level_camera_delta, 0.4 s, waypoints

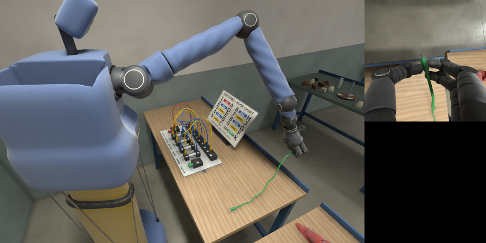R 651 776 781, 42 91 -4, 22 -14 -96, 4, tips 0 -16 160, 15 13 161, -15 10 160. Base. Camera 1847, -1 57 82, 100 2 0

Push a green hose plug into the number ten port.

R402458523505514524496t500502499i500496499m500499499 B500500500
